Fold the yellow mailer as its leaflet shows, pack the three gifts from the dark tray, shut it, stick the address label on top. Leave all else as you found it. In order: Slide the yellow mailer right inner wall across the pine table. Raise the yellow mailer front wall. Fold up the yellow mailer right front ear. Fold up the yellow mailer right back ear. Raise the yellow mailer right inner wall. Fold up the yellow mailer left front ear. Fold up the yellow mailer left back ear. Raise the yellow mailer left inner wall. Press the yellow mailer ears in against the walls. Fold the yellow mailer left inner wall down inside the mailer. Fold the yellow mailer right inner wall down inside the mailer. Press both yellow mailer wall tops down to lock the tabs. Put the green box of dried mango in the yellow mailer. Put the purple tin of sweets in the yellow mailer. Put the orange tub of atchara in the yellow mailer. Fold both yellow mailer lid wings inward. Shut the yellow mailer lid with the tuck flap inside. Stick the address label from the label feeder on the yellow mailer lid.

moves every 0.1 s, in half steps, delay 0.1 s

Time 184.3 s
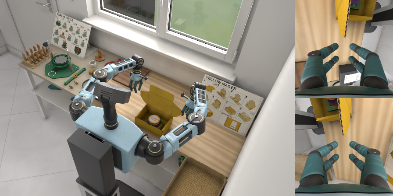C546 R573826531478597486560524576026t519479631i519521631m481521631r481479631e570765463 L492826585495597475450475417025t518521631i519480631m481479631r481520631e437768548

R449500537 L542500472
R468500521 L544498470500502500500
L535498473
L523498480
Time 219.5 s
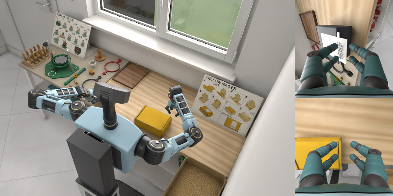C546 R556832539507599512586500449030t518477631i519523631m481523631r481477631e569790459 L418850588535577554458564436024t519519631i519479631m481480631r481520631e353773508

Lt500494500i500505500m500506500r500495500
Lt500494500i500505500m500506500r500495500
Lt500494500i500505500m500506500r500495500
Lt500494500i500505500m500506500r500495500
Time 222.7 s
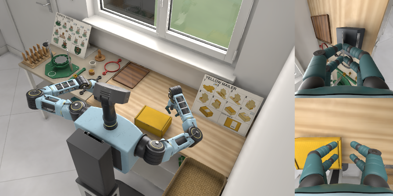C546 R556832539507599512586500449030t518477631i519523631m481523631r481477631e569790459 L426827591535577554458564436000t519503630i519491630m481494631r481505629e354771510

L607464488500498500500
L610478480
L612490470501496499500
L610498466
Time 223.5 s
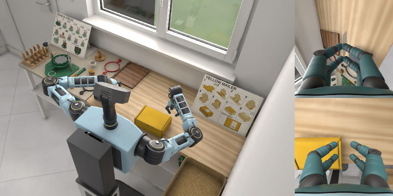C546 R556832539507599512586500449030t518477631i519523631m481523631r481477631e569790459 L462822584533577555460564434000t519503630i519491630m481494631r481505629e373769535

L603502445
L599502440
L595500433
L593500429
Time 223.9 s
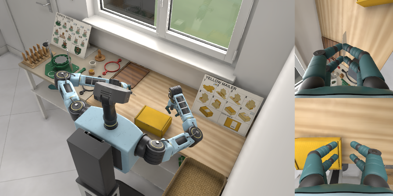C546 R556832539507599512586500449030t518477631i519523631m481523631r481477631e570790459 L479822576532577555461564434000t519503630i519491630m481494631r481505629e388767545

L592500428
L590500426
L590500426
L590500426i500516492r500489494
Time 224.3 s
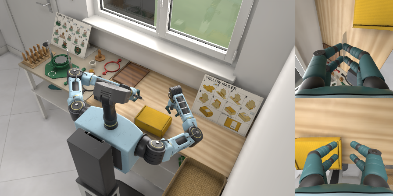C546 R556832539507599512586500449030t518477631i519523631m481523631r481477631e570790459 L494823564532577555461564434000t519503630i519491630m481494631r481505629e406768551

L590500426
L589502428
L589502428
L589500428
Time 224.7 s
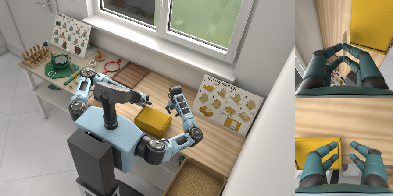C546 R556832539507599512586500449030t518477631i519523631m481523631r481477631e570790459 L510823552532577555461564434000t519503630i519491630m481494631r481505629e425769551

L590500426
L586502430
L561502450
L531500472
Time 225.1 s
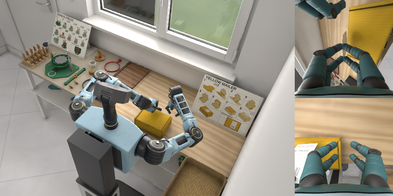C546 R556832539507599512586500449030t518477631i519523631m481523631r481477631e570790459 L525823541531577555461564434000t519503630i519491630m481494631r481505629e443770546

hold
hold
hold
hold
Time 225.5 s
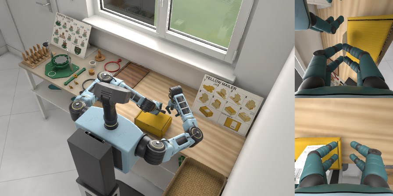C546 R556832539507599512586500449030t518477631i519523631m481523631r481477631e570790459 L527823538532577555461564434000t519503630i519491630m481494631r481505629e444770546

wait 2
L497500500
Lt500493497i500517492r500489495
hold
L497498500
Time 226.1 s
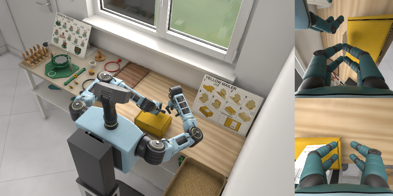C546 R556832539507599512586500449030t518477631i519523631m481523631r481477631e570790459 L527824539532577555461564434000t519503630i519491630m481494631r481505629e444770546

hold
hold
L499508499
L496518499
L496526499501500499500
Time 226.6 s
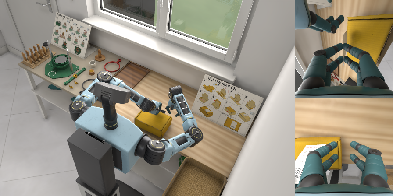C546 R556832539507599512586500449030t518477631i519523631m481523631r481477631e570790459 L527824539532577555461564434000t519503631i519492630m481494631r481506629e444771546

L496526499
L493528490
L487528482
L484530476i500516491
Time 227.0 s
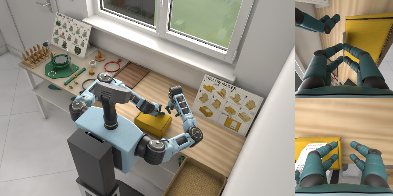C546 R556832539507599512586500449030t518477631i519523631m481523631r481477631e570790459 L526829538533576556461564434000t519504631i519492630m481494631r481506630e444773546

R493500499499500501500 L483528475
R472504503493500504500 L483530475
R448512510487500507500 L484532476
R428518516483500509500 L486534477
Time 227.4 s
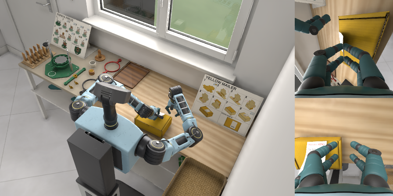C546 R554833539506599510586500449030t518477631i519523631m481523631r481477631e568790461 L524834534533576556461565434000t519504631i519492630m481494631r481506630e444775545

R421522517483500509500 L487536482
R419526519487500507500 L489538483
R422528519492500506500 L490538484
R424532520 L493538487
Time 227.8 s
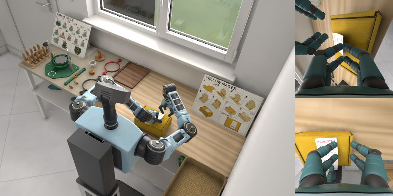C546 R541837542501600501586500449030t518477631i519523631m481523631r481477631e560791469 L522840531533576556461565434000t519504631i519492630m481494631r481506630e445779544

R429536517 L494538489
R449544511 L496526493
R472548506
R490542501
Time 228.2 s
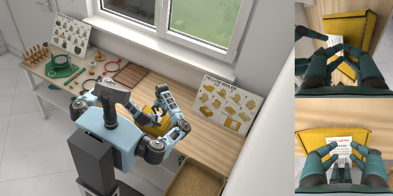C546 R532842545500600499586500449030t518477631i519523631m481523631r481477631e555793472 L521845530533576556461565434000t519504631i519492630m481494631r481506630e446781544

R497530500
R500518500
R500514497
hold
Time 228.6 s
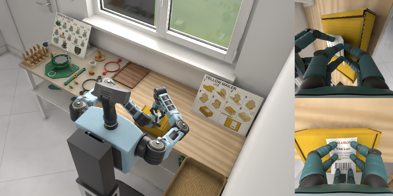C546 R530848545500600500586500449030t518477631i519523631m481523631r481477631e553795472 L521846530533576556461565434000t519504631i519492630m481494631r481506630e446781544

hold
hold
Rt501500500 Lt500495498i500508496m500508496r500494497
Lt500501500i500501500m500501500r500499500
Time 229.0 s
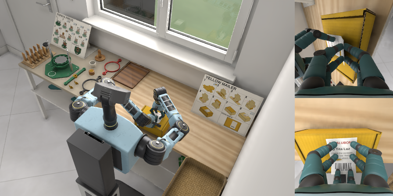C546 R530848545500600501586500449030t518477631i519523631m481523631r481477631e553795472 L521846529532576556461565435000t519504631i519492630m481494631r481506630e446781544

Lt500502500i500498500m500498500r500502500
Lt500504500i500496500m500496500r500504500
Lt500513499i500488500m500489500r500511500
Ri500501501 Lt500517499i500487501m500486500r500517501
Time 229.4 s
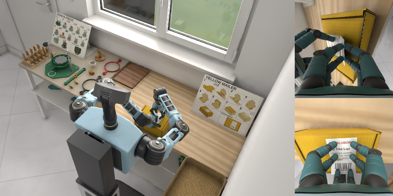C546 R530848545500600501586500450029t519477631i519523631m481523631r481477631e553795472 L521846529533576556461565434001t519507631i519490630m481492631r481508630e446781544

Rt500500501 L497500500t500517499i500492501m500489500r500518501
Lt500513498m500494500r500515500
Lt500510499r500512500
Lt500506501i500501500m500502500r500506501
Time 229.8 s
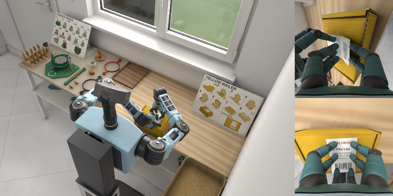C546 R530848545500600501586500449029t519477631i519523631m481523631r481477631e554795472 L522846530532576556462565434024t519520630i519480631m481480631r481520630e446781544

Ri500501501 Lt500494500i500511496m500512496r500491499
Rt500498501 Lt500485497i500524490m500524490r500478493
Lt500477491i500533481m500533481r500467484
Lt500485494i500521488m500521488r500477489
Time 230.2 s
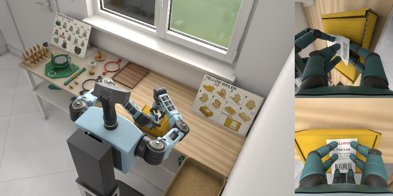C546 R530848545500600501586500449029t519478631i519523631m481523631r481477631e554795472 L521846530533576556461565434003t519513628i519494626m481494626r481511628e446781544

Lt500494499i500508497m500508497r500488495
Lt500499501i500502501m500502501r500494499
Lt500502502i500499502m500499502r500498500
Lt500504502i500497502m500497502r500501501
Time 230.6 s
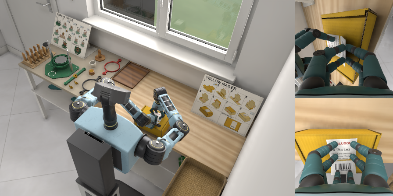C546 R530848545500600501586500449029t519478631i519523631m481523631r481477631e554795472 L521846530533576556461565434000t519509628i519497626m481497626r481509628e446781544

Rt500497500 Lt500505502i500495502m500495502r500503501
Lt500505502i500494503m500494503r500504502
Li500493503m500494503r500504502
Rt500497501i500502502 Lt500503501m500495502r500504501
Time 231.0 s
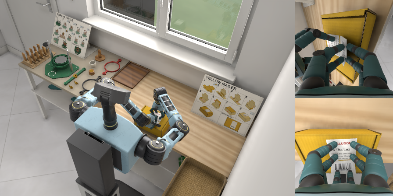C546 R530848545500600501586500449029t519477631i519522631m481523631r481477631e553795472 L521846529533576556461565434006t519514630i519492628m481492628r481513629e446781544

Li500495502m500496502r500504501
Lt500502501m500497501
Ri500503502 Lm500497501
hold
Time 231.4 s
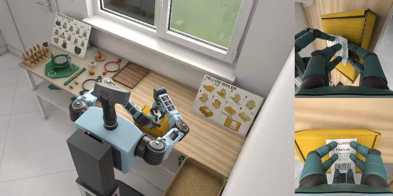C546 R530848545501600501586500449029t519477631i519522631m481523631r481477631e553795472 L521846530533576556461565434013t519517631i519487630m481488630r481516630e446781544

Rt500498501 Li500499500
hold
Ri500504501 Li500499500
Lr500501500
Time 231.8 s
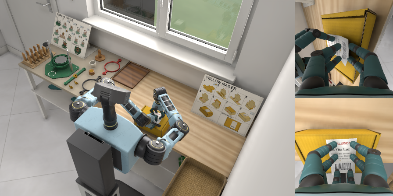C546 R530848545501600501586500449029t519477631i519522631m481523631r481477631e553795472 L521846530533576556461565434015t519517631i519486631m481486631r481517630e446781544

L499498499
Ri500504501 L499496496
L494494492
L491494486m500499500
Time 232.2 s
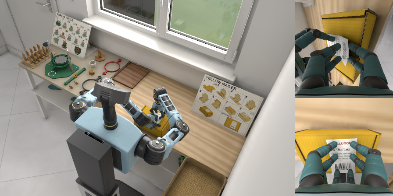C546 R530848545500600501586500449029t519477631i519523631m481523631r481477631e554795472 L521846530533576556461565434015t519517631i519486631m481486631r481517631e446781544

Rt500497501 L490494482
L487494476
L487494476
L487494479
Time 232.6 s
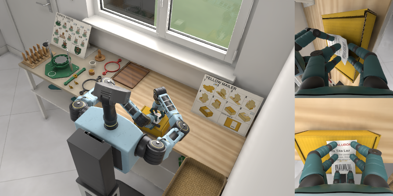C546 R530848545500600501586500449031t518476631i519523631m481523631r481477631e554795472 L520845528533576556461565435015t519517631i519486631m481485631r481517631e446781544

L489496483t500503500i500494500m500495500r500504500
L493496487r500503500
hold
hold
